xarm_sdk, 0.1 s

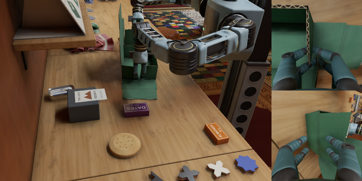R 435 -201 911, 0 71 -71, 0 71 71, 46, tips 19 -32 131, 19 30 132, -19 33 131, -19 -30 131. L 433 95 828, 0 0 -100, -1 100 0, 0, tips 19 -5 124, 19 -18 129, -19 -7 126, -19 8 126. Base. Camera 486 1124 1396, -3 -85 -53, -100 2 3
right.set_servo_cartesian([435.4, -201.5, 911.1, 135.1, -0.1, 179.9])
right.set_gripper_position(348)
right.move_thumb(18.6, -31.9, 131.3)
right.move_index(18.6, 30.0, 131.5)
right.move_middle(-18.6, 33.1, 130.8)
right.move_ring(-18.6, -29.9, 131.4)
left.set_servo_cartesian([432.7, 95.1, 828.0, -179.8, 0.1, -179.6])
left.set_gripper_position(0)
left.move_thumb(18.6, -5.0, 124.3)
left.move_index(18.6, -18.3, 128.7)
left.move_middle(-18.6, -6.5, 125.6)
left.move_ring(-18.6, 7.9, 125.9)
base.move(0.0, 0.0, 0.0)

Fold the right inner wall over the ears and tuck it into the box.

right.set_servo_cartesian([434.6, -164.1, 907.3, 137.1, -0.2, 179.4])
right.set_gripper_position(418)
right.move_thumb(18.5, -36.1, 131.0)
right.move_index(18.6, 35.5, 131.2)
right.move_middle(-18.6, 49.1, 128.8)
right.move_ring(-18.6, -35.3, 131.0)
left.set_servo_cartesian([433.1, 95.5, 826.6, -179.9, -0.1, -179.6])
left.move_thumb(18.7, -18.8, 113.4)
left.move_index(18.6, -3.3, 124.1)
left.move_middle(-18.6, 3.0, 120.6)
left.move_ring(-18.6, -2.7, 120.4)
base.move(0.2, 0.1, 0.0)
